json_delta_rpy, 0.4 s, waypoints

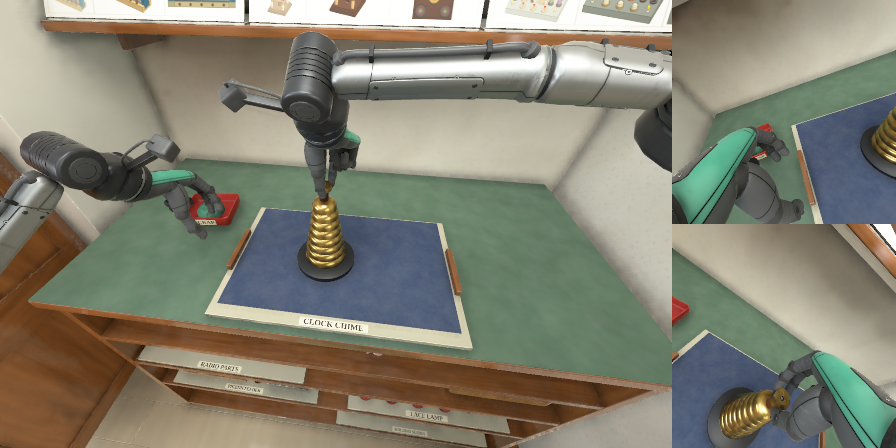R 556 -5 215, -1 0 -100, 97 -25 -1, 20, tips 15 29 124, 25 64 125, 6 65 125, -10 41 57, -21 40 52. L 554 221 146, -1 -29 -96, -100 0 1, 59, tips 15 -10 124, 24 -84 126, 6 -84 125, -10 -40 66, -21 -39 59. Base. Camera 163 -4 483, 73 -4 -68, -5 -100 1

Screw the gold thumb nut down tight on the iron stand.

{"right": {"position": {"x": 0.3, "y": -0.3, "z": 1.0}, "rotation": {"roll": -0.3, "pitch": 0.1, "yaw": -13.0}, "grip": 0.25, "thumb": {"thumb_x": 0.1, "thumb_y": -1.6, "thumb_z": 0.3}, "index": {"index_x": 0.3, "index_y": 1.7, "index_z": 0.3}, "middle": {"middle_x": 0.0, "middle_y": 2.6, "middle_z": 0.5}, "ring": {"ring_x": -0.2, "ring_y": 0.1, "ring_z": 0.3}, "little": {"little_x": 0.0, "little_y": 0.0, "little_z": 1.0}}, "left": {"position": {"x": 0.2, "y": -0.1, "z": 0.5}, "thumb": {"thumb_x": 0.1, "thumb_y": 0.8, "thumb_z": 0.0}, "index": {"index_x": 0.0, "index_y": -0.1, "index_z": 0.0}, "ring": {"ring_x": 0.0, "ring_y": 0.0, "ring_z": 0.1}, "little": {"little_x": 0.4, "little_y": -0.3, "little_z": -0.8}}, "base": {"forward": 0.1, "left": -0.1, "turn_left": 0.0}}
